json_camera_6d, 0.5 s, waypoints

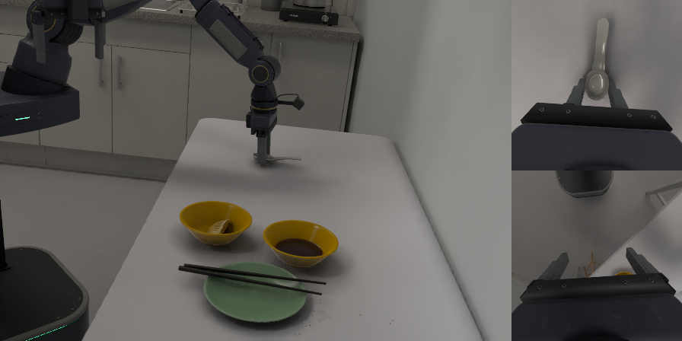R -366 -230 1135, -9 92 39, 75 -19 63, 110. L 22 -39 1498, 0 93 37, -21 36 -91, 42. Camera 1308, 9 -92 -38
{"right": {"position": [-0.366, -0.230, 1.135], "rotation": [-0.654, -0.349, 0.671, 0.750, -0.189, 0.633], "gripper": 0.110}, "left": {"position": [0.022, -0.039, 1.498], "rotation": [0.977, 0.083, -0.198, -0.215, 0.357, -0.909], "gripper": 0.042}}

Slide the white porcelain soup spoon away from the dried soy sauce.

{"right": {"position": [-0.366, -0.230, 1.135], "rotation": [-0.654, -0.347, 0.672, 0.751, -0.190, 0.633], "gripper": 0.110}, "left": {"position": [-0.008, -0.042, 1.499], "rotation": [0.673, 0.258, -0.693, -0.739, 0.195, -0.645], "gripper": 0.040}}
